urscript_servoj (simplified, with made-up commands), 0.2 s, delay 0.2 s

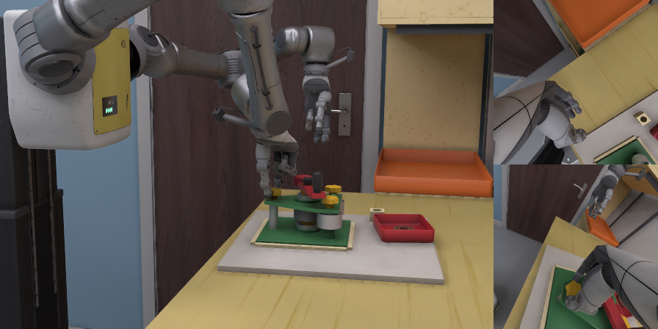R joints 112 43 -136 119 -35 -8 141, 475 -6 107, -2 3 -100, 36 93 2, 18, tips 14 24 134, 17 66 135, 7 49 68, -11 47 60. L joints 43 71 -30 123 93 -99 148, 548 288 188, 0 -71 -71, 0 -71 71, 30, tips 15 -27 135, 26 -74 136, 7 -74 135, -11 -43 71. Torso joints 744. Base. Camera 675 -1395 411, -18 97 -18, 98 18 0
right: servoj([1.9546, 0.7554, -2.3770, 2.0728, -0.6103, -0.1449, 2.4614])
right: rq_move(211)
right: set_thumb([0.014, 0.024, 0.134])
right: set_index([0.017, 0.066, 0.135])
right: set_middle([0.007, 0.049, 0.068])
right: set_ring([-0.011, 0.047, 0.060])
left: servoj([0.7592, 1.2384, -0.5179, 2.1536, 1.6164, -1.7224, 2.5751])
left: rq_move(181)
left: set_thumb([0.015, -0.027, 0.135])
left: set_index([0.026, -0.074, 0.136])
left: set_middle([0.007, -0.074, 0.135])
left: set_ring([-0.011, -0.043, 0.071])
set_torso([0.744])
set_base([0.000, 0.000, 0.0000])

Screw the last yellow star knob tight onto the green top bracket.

right: servoj([2.0678, 0.6383, -2.5203, 2.2764, -0.1585, -0.5824, 2.4571])
right: rq_move(251)
right: set_thumb([0.015, 0.038, 0.131])
right: set_index([0.018, 0.060, 0.133])
right: set_middle([0.007, 0.048, 0.067])
left: servoj([0.7615, 1.2371, -0.5186, 2.1535, 1.6164, -1.7237, 2.5772])
left: set_thumb([0.015, -0.028, 0.135])
left: set_ring([-0.011, -0.044, 0.070])
set_base([0.000, 0.000, -0.0003])
